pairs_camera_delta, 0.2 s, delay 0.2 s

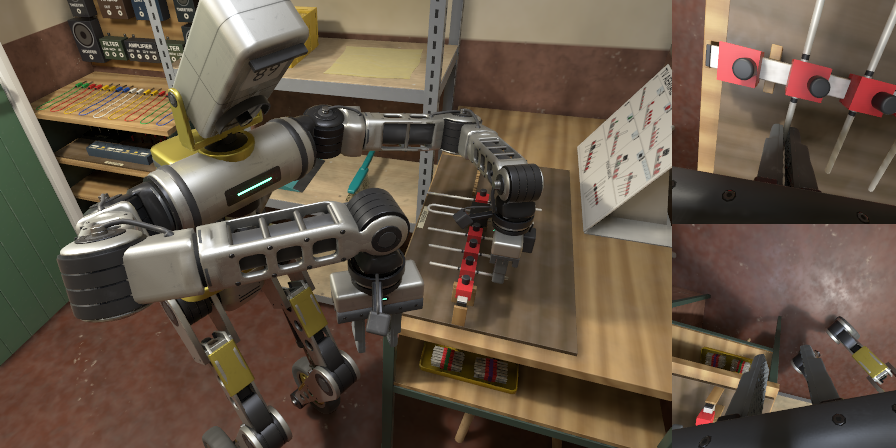R 56 162 660, 5 79 61, -98 15 -11, 35. L 312 97 902, 5 79 62, 33 -59 73, 4. Base. Camera 1547, -5 -79 -61

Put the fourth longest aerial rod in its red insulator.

R: position x=+0 y=+0 z=+0 | L: position x=+0 y=+0 z=+0 grip=+14 | base forward=+0 left=+0 turn_left=+0.0
